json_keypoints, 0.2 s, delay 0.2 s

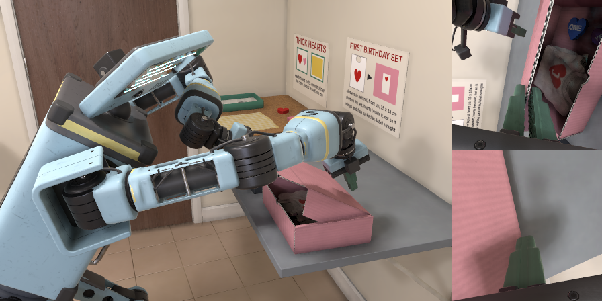R 747 -132 122, 37 14 -92, 93 -1 37, 0. L 522 -70 209, 88 -3 -47, -46 2 -89, 7. Base. Camera 170 -1101 672, 21 90 -37, 97 -24 -4
{"right": {"points": [703.4, -148.2, 232.4, 738.0, -131.9, 118.3, 756.6, -132.0, 125.6]}, "left": {"points": [415.4, -66.5, 264.5, 515.3, -70.0, 196.8, 527.7, -70.5, 220.5]}, "base": [0.0, 0.0, 0.000]}

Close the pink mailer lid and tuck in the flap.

{"right": {"points": [704.2, -148.4, 219.3, 738.7, -132.0, 105.1, 757.3, -132.2, 112.5]}, "left": {"points": [415.3, -66.5, 264.3, 514.9, -70.0, 195.9, 528.0, -70.5, 220.9]}, "base": [-0.2, 0.0, 0.000]}
